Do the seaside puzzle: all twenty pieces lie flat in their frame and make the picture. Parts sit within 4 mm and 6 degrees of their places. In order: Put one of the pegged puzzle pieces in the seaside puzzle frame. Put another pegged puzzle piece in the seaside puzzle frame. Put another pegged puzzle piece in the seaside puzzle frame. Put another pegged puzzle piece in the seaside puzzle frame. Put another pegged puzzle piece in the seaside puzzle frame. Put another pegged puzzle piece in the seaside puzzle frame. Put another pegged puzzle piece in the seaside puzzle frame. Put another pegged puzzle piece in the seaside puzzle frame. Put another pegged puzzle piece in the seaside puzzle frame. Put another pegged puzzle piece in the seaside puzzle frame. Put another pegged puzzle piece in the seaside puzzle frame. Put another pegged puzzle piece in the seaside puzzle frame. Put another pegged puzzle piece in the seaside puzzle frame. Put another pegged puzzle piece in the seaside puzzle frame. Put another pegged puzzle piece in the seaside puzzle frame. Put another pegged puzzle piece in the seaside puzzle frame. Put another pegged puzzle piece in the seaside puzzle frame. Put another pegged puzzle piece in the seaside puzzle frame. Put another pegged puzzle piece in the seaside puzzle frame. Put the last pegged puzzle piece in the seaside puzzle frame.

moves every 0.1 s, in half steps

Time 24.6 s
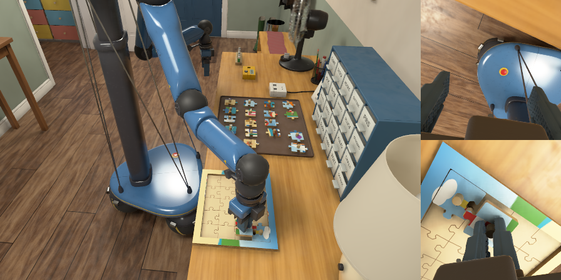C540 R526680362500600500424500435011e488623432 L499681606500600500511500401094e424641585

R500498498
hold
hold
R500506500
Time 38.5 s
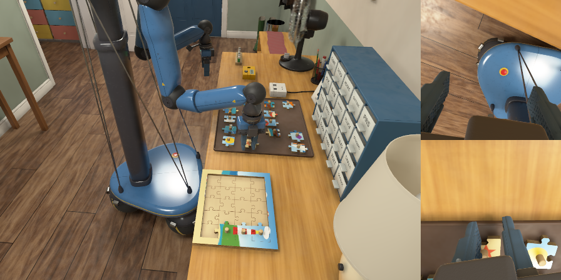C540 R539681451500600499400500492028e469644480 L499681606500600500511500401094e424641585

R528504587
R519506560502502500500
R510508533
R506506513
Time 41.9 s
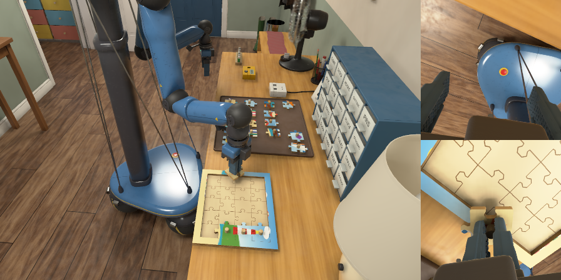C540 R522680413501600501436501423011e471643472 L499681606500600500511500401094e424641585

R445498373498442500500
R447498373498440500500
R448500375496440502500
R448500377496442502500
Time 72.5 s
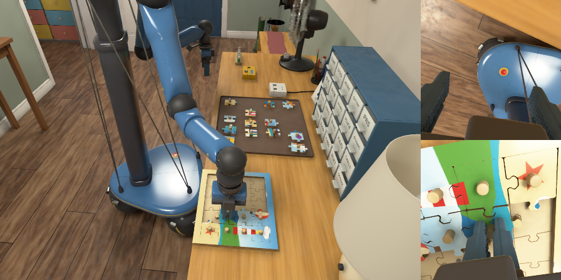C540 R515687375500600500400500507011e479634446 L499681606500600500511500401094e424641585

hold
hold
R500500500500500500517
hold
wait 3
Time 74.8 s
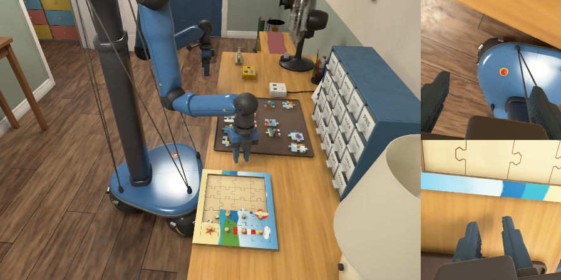C540 R531681435500600499402500479028e468644479 L499681606500600500511500401094e424641585

R537500629502482500500
R537500629502482500500
R537500629502482500500
R537500629502482500500
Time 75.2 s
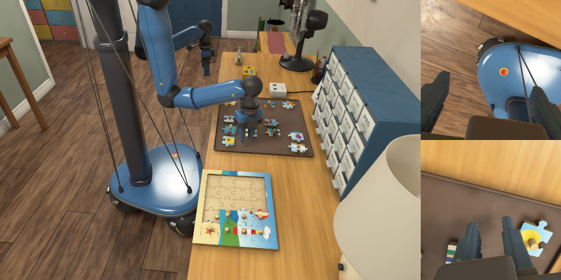C540 R538681460500600499406499467028e465645483 L499681606500600500511500401094e424641585

R536500627502484500500
R536500623502484500500
R530502605504486500500
R523504580504490498500
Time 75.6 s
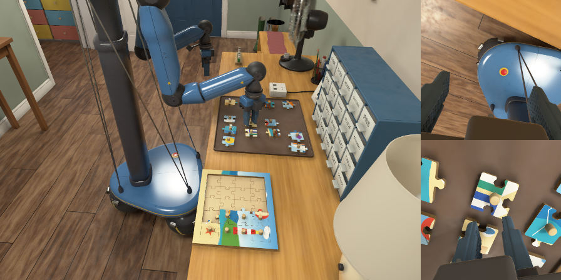C540 R545681487499600499410499456028e469644485 L499681606500600500511500401094e424641585

R516506549502494500500
R509506523502496500500
R505504507
R502500502
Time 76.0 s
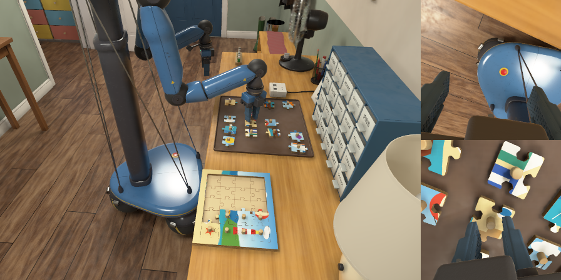C540 R548683496500600500412500452028e471644486 L499681606500600500511500401094e424641585

hold
hold
R500508500
R498514500
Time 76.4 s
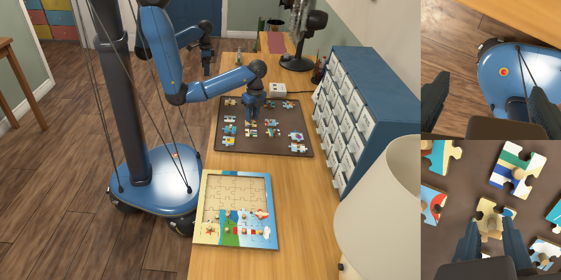C540 R548684496500600500412500452028e471644486 L499681606500600500511500401094e424641585

R498518500
R500518500
R500512500
R500508500500500500472
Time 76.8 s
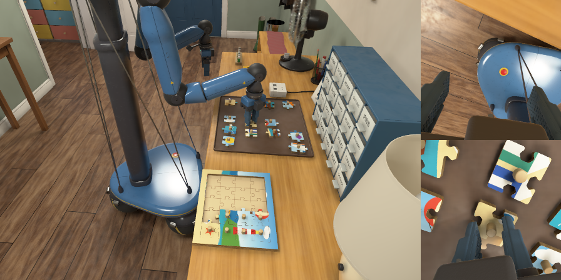C540 R548687496500600500412500452028e470644486 L499681606500600500511500401094e424641585

hold
hold
hold
hold
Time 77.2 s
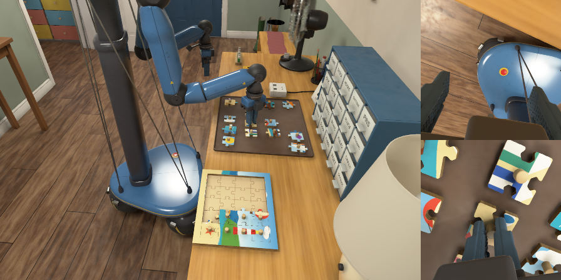C540 R548687496500600500412500452012e470644486 L499681606500600500511500401094e424641585

hold
R500498500
R500492500
R500482498
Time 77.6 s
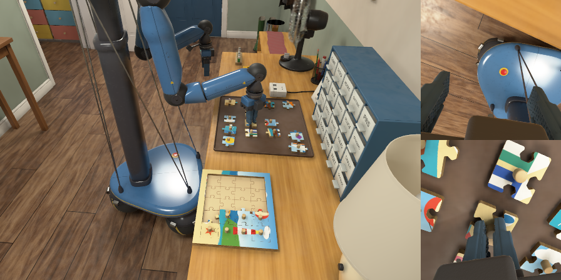C540 R548687496500600500412500452011e470644486 L499681606500600500511500401094e424641585

R500470496
R497462490
R488472469
R478488444
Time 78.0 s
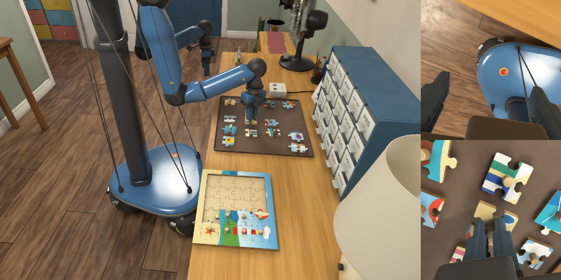C540 R547680493500600500412500452011e470644485 L499681606500600500511500401094e424641585

R468498417
R460500398
R457500388
R454500382
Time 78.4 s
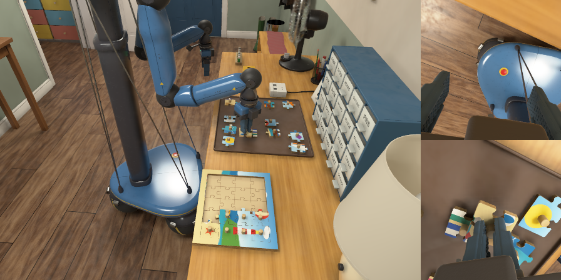C540 R537680468500600501412501452011e463645484 L499681606500600500511500401094e424641585

R454500382
R454500382
R454500380
R454500380
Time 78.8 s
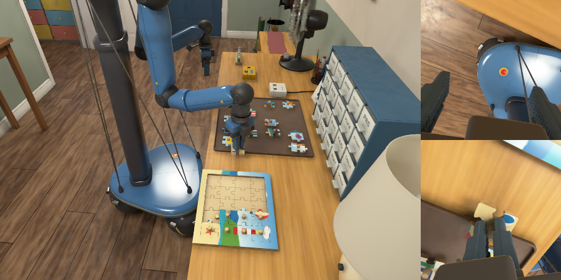C540 R527680443500600501412501452011e462645483 L499681606500600500511500401094e424641585

R456500380
R456500380496502500500
R454500380
R454500380
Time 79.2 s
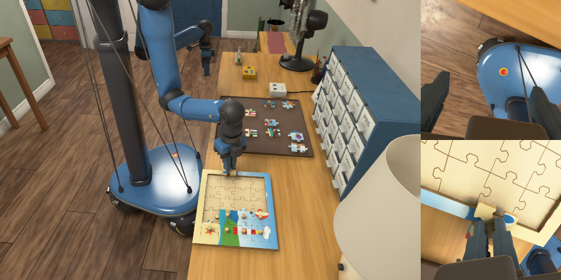C540 R517680417501600501412501452011e467644476 L499681606500600500511500401094e424641585

R456500380
R456498380
R456498382
R457500386
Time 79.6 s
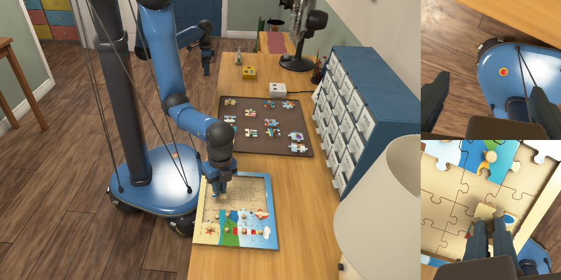C540 R509680394501600501412501452011e472641462 L499681606500600500511500401094e424641585

R465498403
R474498427
R485498455
R494498479
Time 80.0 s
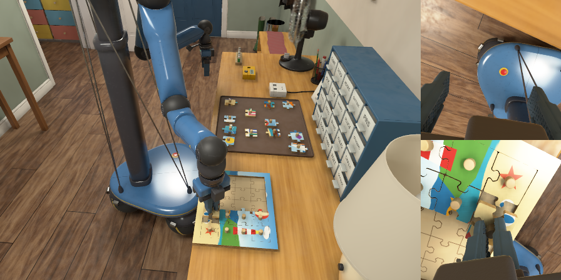C540 R503680377500600500412500452011e473637450 L499681606500600500511500401094e424641585

R497498492
hold
hold
R500508500
